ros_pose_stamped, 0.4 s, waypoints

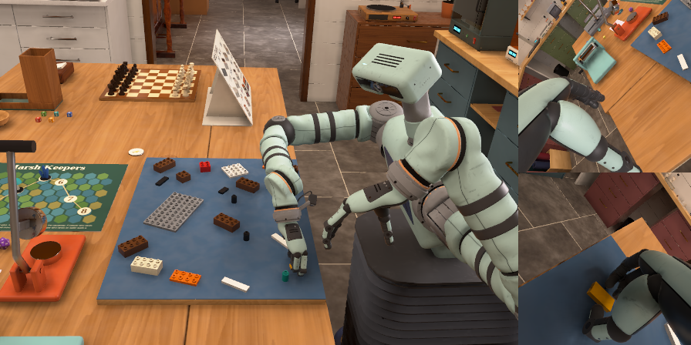R 422 160 15, 0 0 -100, -19 98 0, 15, tips 14 20 90, 14 59 91, 5 37 62. L 369 422 303, 0 0 -100, -100 0 0, 81, tips 13 10 103, 18 -89 104, 3 -90 105. Base. Camera 566 1036 775, -5 -87 -50, -100 4 3
right_pose: {position: {x: 0.4219, y: 0.1596, z: 0.0148}, orientation: {x: 0.095, y: -0.995, z: 0.000, w: 0.000}}
right_gripper: {position: 0.0151}
right_thumb: {thumb_x: 0.0138, thumb_y: 0.0200, thumb_z: 0.0901}
right_index: {index_x: 0.0142, index_y: 0.0587, index_z: 0.0905}
right_middle: {middle_x: 0.0052, middle_y: 0.0367, middle_z: 0.0624}
left_pose: {position: {x: 0.3687, y: 0.4217, z: 0.3028}, orientation: {x: 0.707, y: -0.707, z: 0.000, w: 0.001}}
left_gripper: {position: 0.0806}
left_thumb: {thumb_x: 0.0127, thumb_y: 0.0104, thumb_z: 0.1033}
left_index: {index_x: 0.0178, index_y: -0.0891, index_z: 0.1043}
left_middle: {middle_x: 0.0034, middle_y: -0.0895, middle_z: 0.1052}
base: {forward: 0.0000, left: 0.0000, turn_left: 0.000}

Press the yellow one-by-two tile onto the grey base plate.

right_pose: {position: {x: 0.4222, y: 0.1593, z: 0.0121}, orientation: {x: 0.095, y: -0.995, z: 0.001, w: 0.000}}
right_gripper: {position: 0.0077}
right_thumb: {thumb_x: 0.0148, thumb_y: 0.0250, thumb_z: 0.0901}
right_index: {index_x: 0.0143, index_y: 0.0541, index_z: 0.0917}
right_middle: {middle_x: 0.0051, middle_y: 0.0363, middle_z: 0.0627}
left_pose: {position: {x: 0.3690, y: 0.4222, z: 0.3026}, orientation: {x: 0.707, y: -0.707, z: -0.001, w: 0.001}}
base: {forward: 0.0001, left: 0.0002, turn_left: 0.000}
